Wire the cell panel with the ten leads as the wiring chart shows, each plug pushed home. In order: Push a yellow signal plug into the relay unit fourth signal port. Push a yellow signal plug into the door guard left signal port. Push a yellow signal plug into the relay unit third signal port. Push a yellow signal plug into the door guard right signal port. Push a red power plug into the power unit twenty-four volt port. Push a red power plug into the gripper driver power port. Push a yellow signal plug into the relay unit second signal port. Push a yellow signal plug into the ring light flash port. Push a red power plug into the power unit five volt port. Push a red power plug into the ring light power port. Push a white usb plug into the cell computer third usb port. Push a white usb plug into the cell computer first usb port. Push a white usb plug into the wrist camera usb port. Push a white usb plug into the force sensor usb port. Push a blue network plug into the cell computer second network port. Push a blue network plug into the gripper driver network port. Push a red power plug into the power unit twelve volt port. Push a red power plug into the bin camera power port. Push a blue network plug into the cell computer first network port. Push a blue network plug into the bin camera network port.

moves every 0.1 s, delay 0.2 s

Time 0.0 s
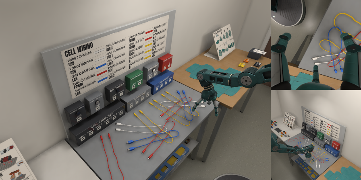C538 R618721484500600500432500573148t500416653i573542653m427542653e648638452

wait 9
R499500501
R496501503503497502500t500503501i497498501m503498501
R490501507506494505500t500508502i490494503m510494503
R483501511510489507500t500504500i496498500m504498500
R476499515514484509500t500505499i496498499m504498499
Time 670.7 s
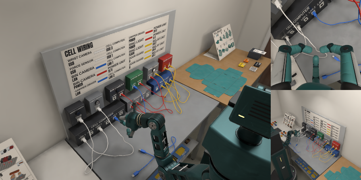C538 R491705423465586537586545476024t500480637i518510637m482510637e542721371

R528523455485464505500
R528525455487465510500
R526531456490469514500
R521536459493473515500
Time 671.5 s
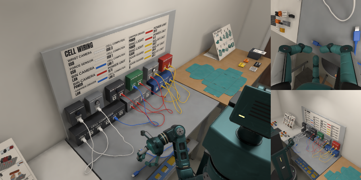C538 R510730387444578472570563535024t500480637i518510637m482510637e565734358

R497508498500499500500
hold
hold
hold
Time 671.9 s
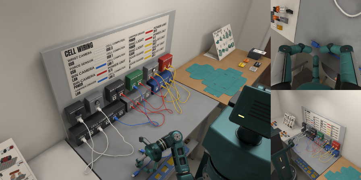C538 R508737384443576470567565536024t500480637i518510637m482510637e566736352

hold
R496503499
R492507497500499500500
R490511496500498500500
R491513496500498500500
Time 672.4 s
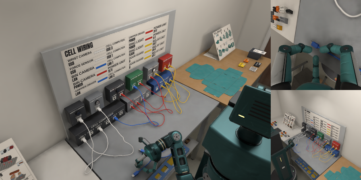C538 R507738384443576469567564537024t500480637i518510637m482510637e566736352

R493513497
R496512498
R498510499
R499507499
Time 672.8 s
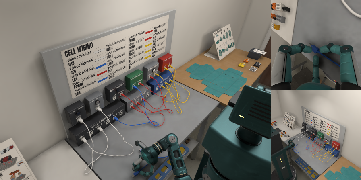C538 R503743382444577468566564538024t500480637i518510637m482510637e565736350

R500506500t500502500i498499500m502499500
Rt500505500i496498500m504498500
hold
Rt500505500i496498500m504498501
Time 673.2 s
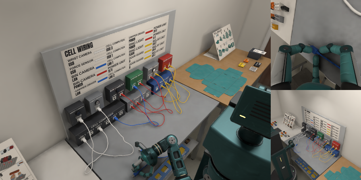C538 R503744382444577469566564538021t500481637i517510636m484509636e565737349

Rt500504500i496498501m503498501
Rt500504500i496498501m504498501
Rt500505499i496498500m504498500
Rt500505500i496497500m504498500
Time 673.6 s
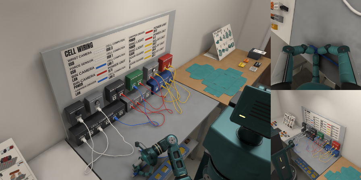C538 R504745382444577469567564538010t500487637i512507637m488507636e565737349

Rt500502498i496498497m503498497
Rt500503497i495497495m505497496
Rt500504497i494497495
Rt500504498m505497497
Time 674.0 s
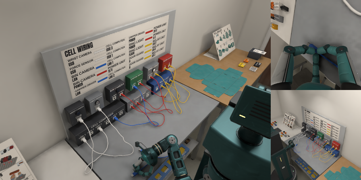C538 R504745382444576468566564538007t500489637i510506638m489506637e565737349

Ri493496495m506496496
hold
R499503499t500505498i492495494m508496495
R499500499
R499495499i490494493m509495494
R499488499t500504498i491495493m509495494
R500483500t500504498i490494492m510494493
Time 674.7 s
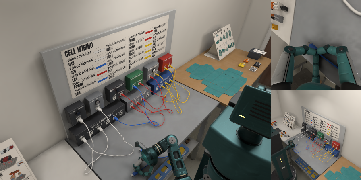C538 R504745382444577468567564538003t500492634i509505637m491505636e565737349

R500482500
R500484500t500505497i489493491m511493491
R500490500i488493491m512493491
Rt500506496i487493489m513493490
